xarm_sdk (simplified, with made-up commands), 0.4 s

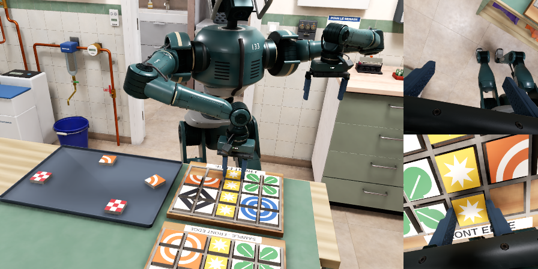R 405 -100 35, 1 0 -100, -45 -89 0, 47. L 320 241 244, 0 1 -100, -22 -98 0, 110. Base. Camera 1247 -456 640, -85 25 -46, 26 96 3
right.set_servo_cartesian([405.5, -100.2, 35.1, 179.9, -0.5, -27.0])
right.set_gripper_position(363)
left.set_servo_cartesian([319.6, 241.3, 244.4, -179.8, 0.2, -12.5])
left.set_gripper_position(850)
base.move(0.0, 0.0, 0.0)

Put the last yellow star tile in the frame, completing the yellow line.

right.set_servo_cartesian([405.4, -100.4, 36.0, 179.9, -0.4, -27.0])
right.set_gripper_position(479)
left.set_servo_cartesian([319.4, 241.4, 244.6, -179.7, 0.2, -12.5])
base.move(-0.2, -0.1, 0.0)
